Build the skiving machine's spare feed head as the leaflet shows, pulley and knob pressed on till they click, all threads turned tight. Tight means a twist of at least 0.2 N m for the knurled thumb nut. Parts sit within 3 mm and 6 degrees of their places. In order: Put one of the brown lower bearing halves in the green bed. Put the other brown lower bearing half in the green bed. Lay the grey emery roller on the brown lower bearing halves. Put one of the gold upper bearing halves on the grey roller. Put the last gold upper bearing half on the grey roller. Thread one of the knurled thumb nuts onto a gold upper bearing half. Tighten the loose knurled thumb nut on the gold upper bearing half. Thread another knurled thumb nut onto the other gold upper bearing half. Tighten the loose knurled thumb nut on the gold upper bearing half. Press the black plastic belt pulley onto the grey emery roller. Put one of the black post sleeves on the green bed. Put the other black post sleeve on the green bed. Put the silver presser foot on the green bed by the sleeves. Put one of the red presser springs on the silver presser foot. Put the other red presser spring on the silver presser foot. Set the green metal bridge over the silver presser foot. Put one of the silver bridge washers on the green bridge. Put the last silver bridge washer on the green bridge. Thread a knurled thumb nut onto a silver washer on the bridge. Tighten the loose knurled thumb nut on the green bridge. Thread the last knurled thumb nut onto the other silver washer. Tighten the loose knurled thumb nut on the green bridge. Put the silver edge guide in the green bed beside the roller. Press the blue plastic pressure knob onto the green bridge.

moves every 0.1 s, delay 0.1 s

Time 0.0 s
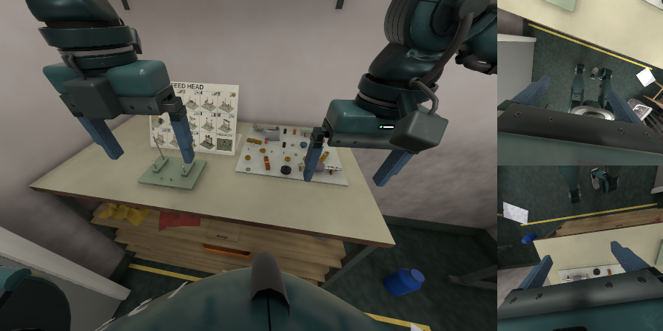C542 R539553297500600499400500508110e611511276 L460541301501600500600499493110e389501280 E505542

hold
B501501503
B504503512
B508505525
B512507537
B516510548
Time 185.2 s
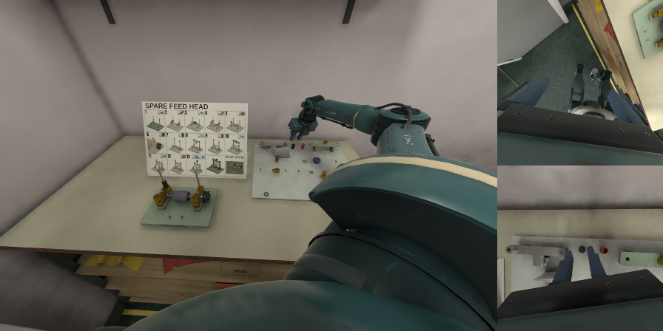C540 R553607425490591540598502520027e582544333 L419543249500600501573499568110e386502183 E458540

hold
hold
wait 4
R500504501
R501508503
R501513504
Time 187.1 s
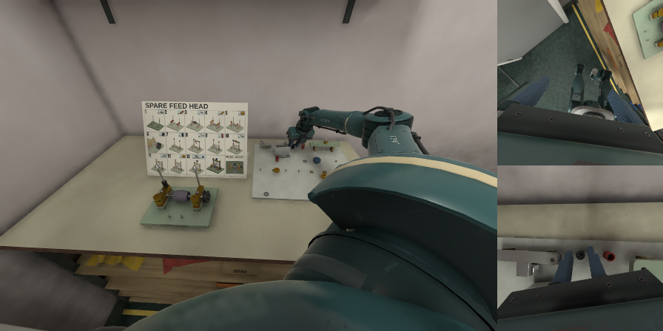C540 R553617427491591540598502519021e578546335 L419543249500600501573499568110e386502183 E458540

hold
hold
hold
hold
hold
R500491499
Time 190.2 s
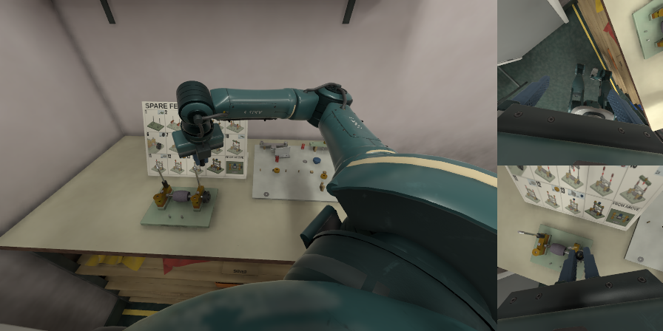C540 R460576343481591536589501546014e541535347 L419543249500600501573499568110e386502183 E458540

R495498497
hold
hold
hold
hold
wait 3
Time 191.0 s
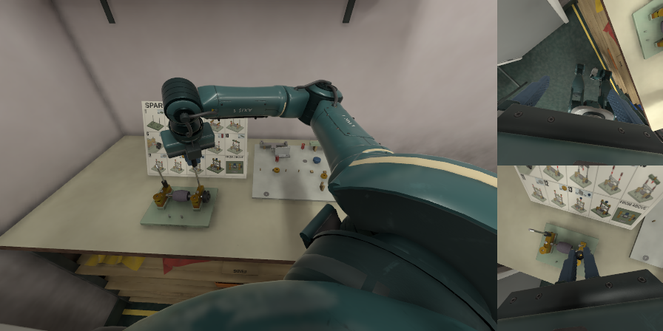C540 R458575342481591536589501546014e540535347 L419543249500600501573499568110e386502183 E458540

R499500500
hold
R500500500
hold
R500500501
R497503504
R495505508
R495505508
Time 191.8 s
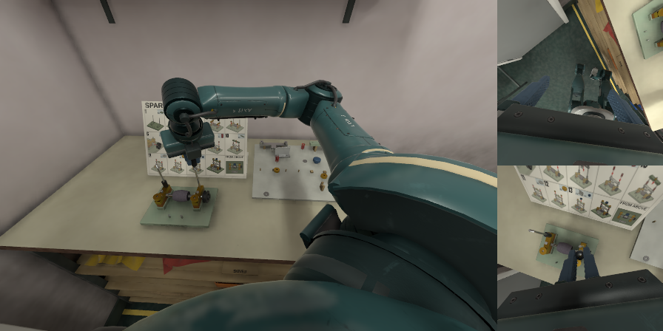C540 R457576343481591536589501546014e539535347 L419543249500600501573499568110e386502183 E458540

R496504506
R498505503
R499507501
R500508500
R500509500
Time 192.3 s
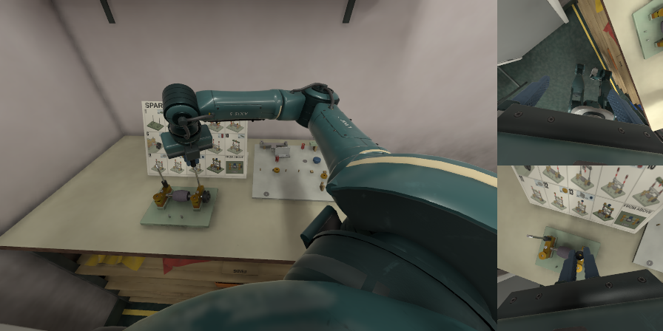C540 R456579346481591536589501546014e539537347 L419543249500600501573499568110e386502183 E458540

R500510500
R500508500
R500505500
hold
hold
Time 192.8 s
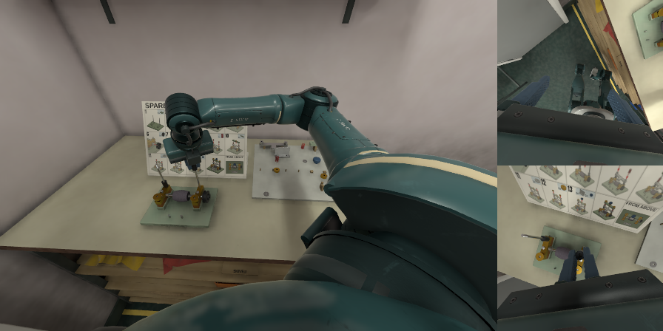C540 R456582346480591536589501546014e539538347 L419543249500600501573499568110e386502183 E458540

R501503500
R502502500
R503501500
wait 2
R502500501
R502501500
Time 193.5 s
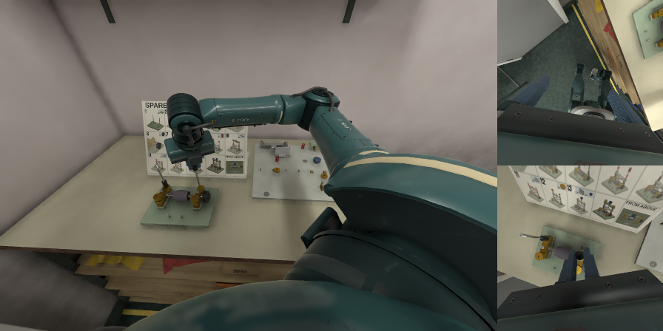C540 R456582346480591535589501546014e540538347 L419543249500600501573499568110e386502183 E458540

R501502500
R501503500500500499500
hold
R501500500
hold
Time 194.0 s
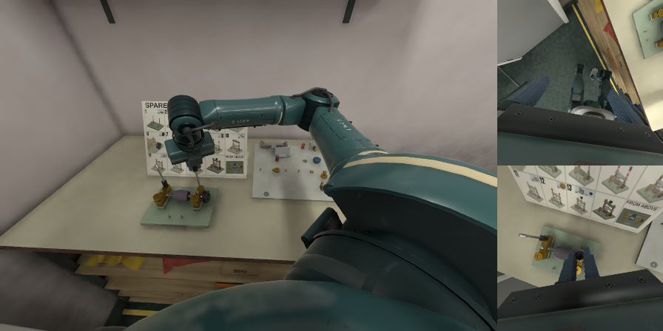C540 R456583346480591536589501547014e540539347 L419543249500600501573499568110e386502183 E458540

hold
R501508500
R501518500
R501528500
R501534500
R501533500
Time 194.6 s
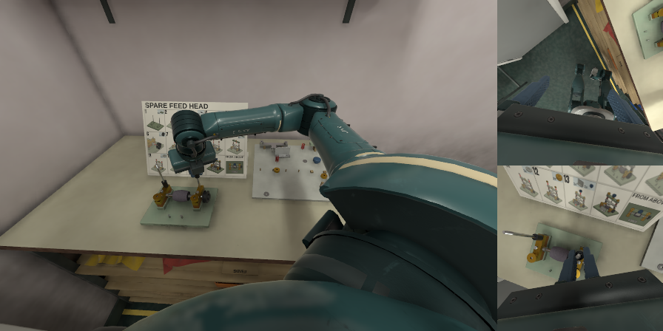C540 R456594346480591535589501547014e540544347 L419543249500600501573499568110e386502183 E458540

R501527500
R501519500
R501512500
hold
hold
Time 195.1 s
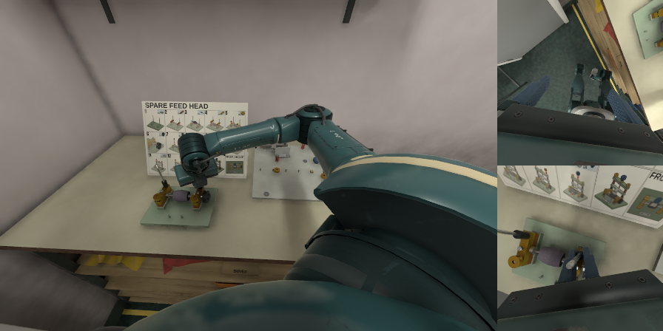C540 R456603346480591536589501546014e540548347 L419543249500600501573499568110e386502183 E458540

hold
R501502500500500499510
Re498497500
hold
hold
hold
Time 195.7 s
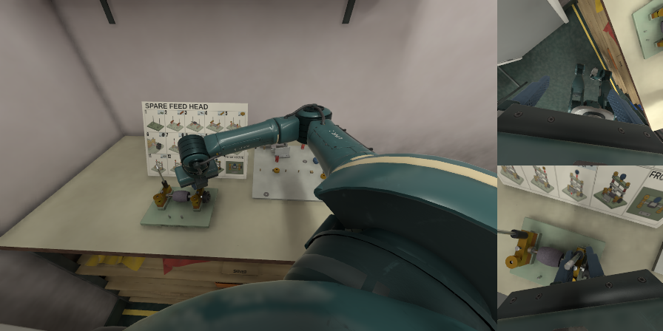C540 R456604345481592536589500546024e539547347 L419543249500600501573499568110e386502183 E458540

hold
R502492497
R504483493
R507473488
R513468485
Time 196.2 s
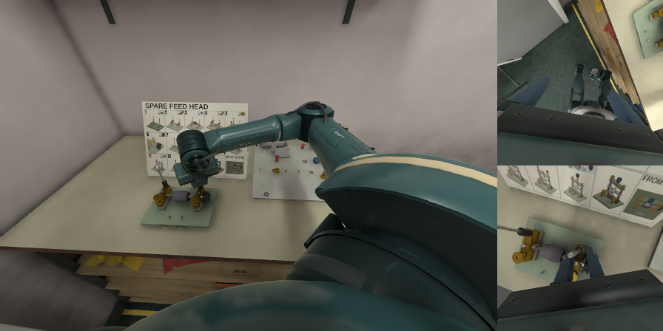C540 R458597342481591536588500547024e540545347 L419543249500600501573499568110e386502183 E458540

R526466486500503500500
R540470489499505500519
R550484498498506500500
R556497508498507499500
R555506520498508499500
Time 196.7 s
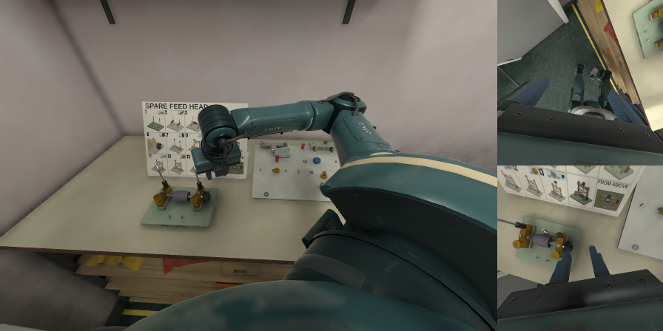C540 R481585340484592536592501539043e561540343 L419543249500600501573499568110e386502183 E458540

R550508530499509499500
R544507540499509499500
R535506547498509499500
R529505551498510499500
R527504553499510499500
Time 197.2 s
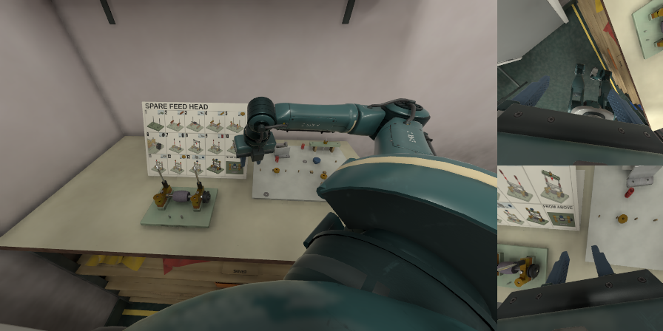C540 R502589362491593535598501522043e582541333 L419543249500600501573499568110e386502183 E458540

R527504554499510500500
R526504554499509500500
R525504554499509500500
R524504554499509500500e492499507
R525504554499508500500e488499509
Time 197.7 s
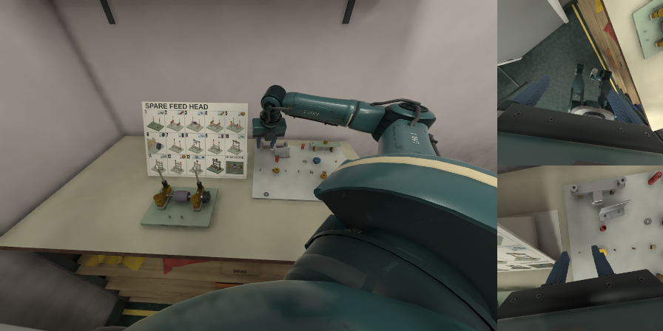C540 R516591393497594533600502504043e582541333 L419543249500600501573499568110e386502183 E458540

R525506553500507499500e484500511
R522514548500506499500e482502511
R518523541500504500500
R511529527
R505529513
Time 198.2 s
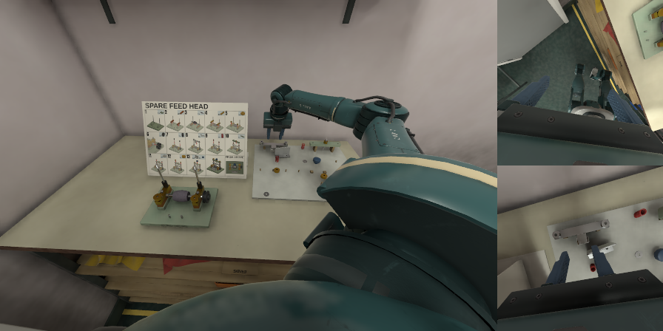C540 R527600416500595531600501495043e573543339 L419543249500600501573499568110e386502183 E458540

R501522504
R499515501
R499507500
hold
R500500500
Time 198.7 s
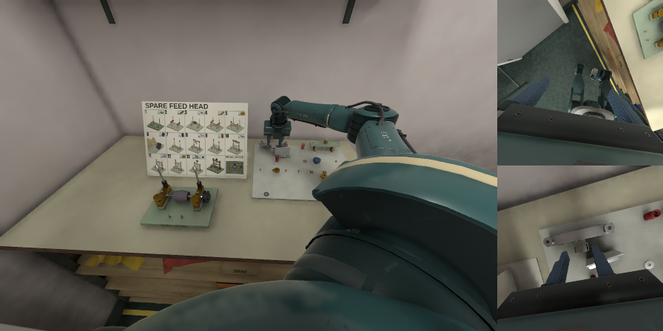C540 R528608417500595532600501495043e572544339 L419543249500600501573499568110e386502183 E458540

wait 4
R500503503
R501506506
R501510505
R500514502
R500515500501500500500
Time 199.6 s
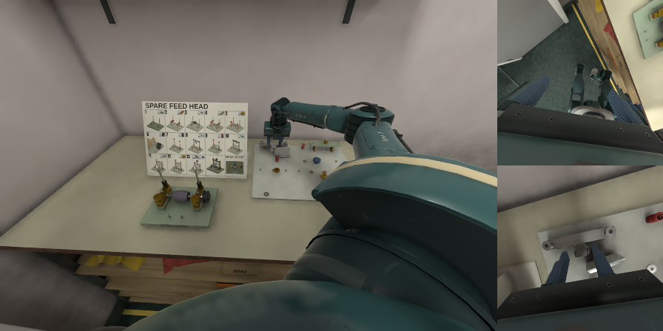C540 R528611419500595532600501495043e569546340 L419543249500600501573499568110e386502183 E458540

R500513500
R501510500
R500506500
R500503500
hold
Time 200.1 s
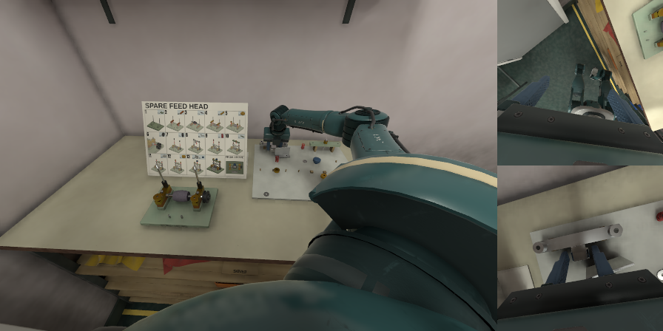C540 R528617419500594533600502495043e569547340 L419543249500600501573499568110e386502183 E458540

hold
R500500500500500500460
R500500500500500500460
R500500500500500500460
hold
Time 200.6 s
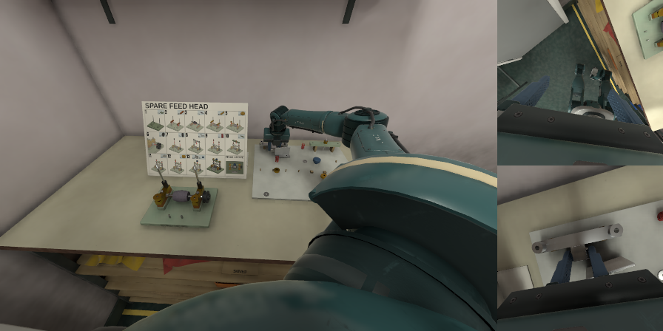C540 R528617419500594533600502495032e569547340 L419543249500600501573499568110e386502183 E458540

hold
hold
R500491500
R500480499
R499466496
R496457490
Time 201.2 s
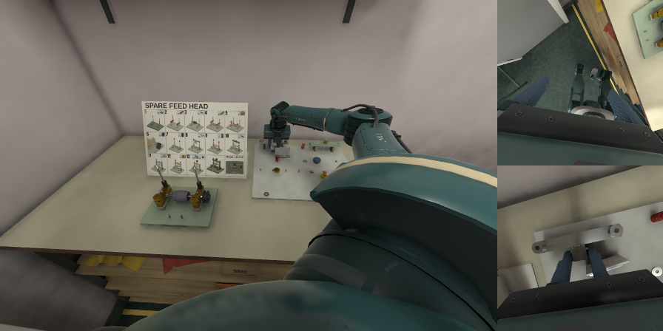C540 R528609418500594533600501495031e571545339 L419543249500600501573500568110e386502182 E458540

R491458473
R487464457
R485469449
R484471446
R482472445
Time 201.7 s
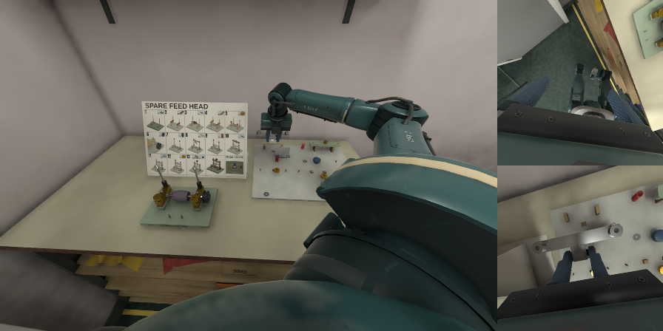C540 R521589396501594534600501495031e582540333 L419543249500600500573500568110e386502183 E458540

R479473446
R472476448
R466479450e487494509 Le500500499
R460483454
R454487458
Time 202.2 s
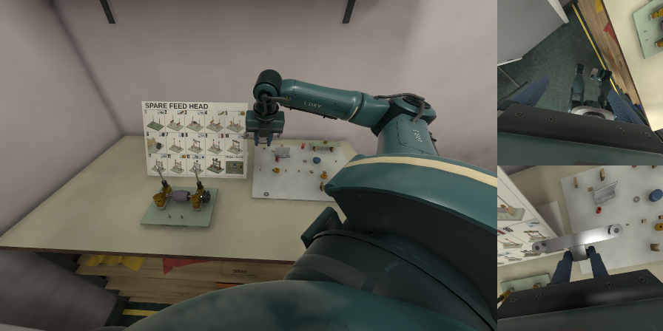C540 R506577368501594533600501495031e579538335 L419543249500600501573500568110e386502183 E458540

R448493462
R444496466500499500500
R442499470e441495519
R442500473e438492513
R442501474e438490507
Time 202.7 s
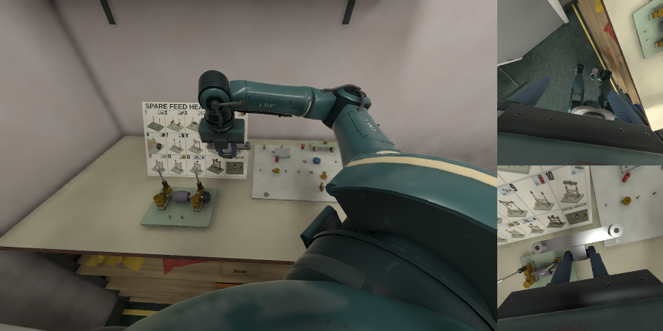C540 R476576350501594533600500496031e549535346 L419543249500600501573500568110e386502183 E458540

R442501474e437487501
R443500475e441487496
R447501476
R456502480
R466505485
